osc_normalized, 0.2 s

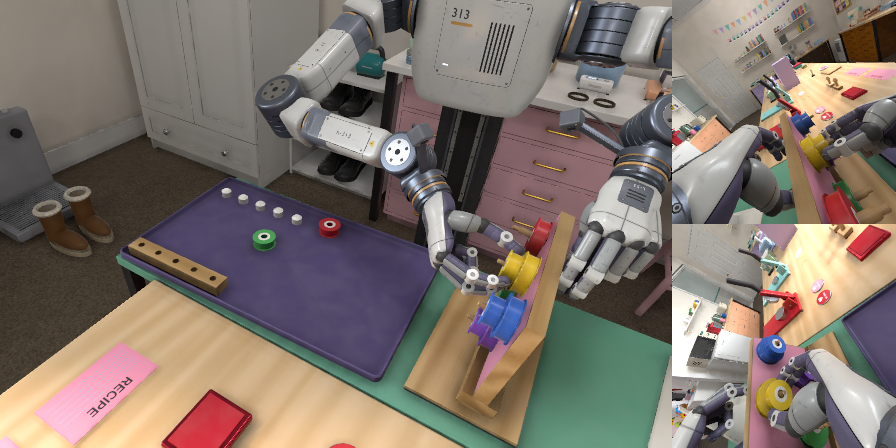R 594 161 153, 9 99 -8, 87 -12 -49, 35, tips 15 20 124, 23 71 125, 6 69 125, -10 43 56, -22 42 51. L 587 237 162, 28 -16 -95, -96 4 -29, 46, tips 15 -16 124, 24 -78 126, 7 -77 125, -10 -40 66, -21 -39 59. Base. Camera 1086 122 535, -73 -31 -60, -43 90 6

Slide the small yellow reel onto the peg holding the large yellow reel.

[0.000, 0.000, 0.000, 0.000, 0.000, 0.000, 0.57, -0.003, -0.062, 0.012, 0.005, 0.038, 0.009, 0.001, 0.022, 0.008, 0.000, 0.000, 0.000, 0.000, 0.000, 0.000, 0.000, 0.000, 0.000, 0.000, 0.000, 0.000, 0.04, 0.000, 0.000, 0.000, 0.000, 0.000, 0.000, 0.000, 0.000, 0.000, 0.000, 0.000, 0.000, 0.000, 0.000, 0.000, 0.000, 0.000, 0.000]
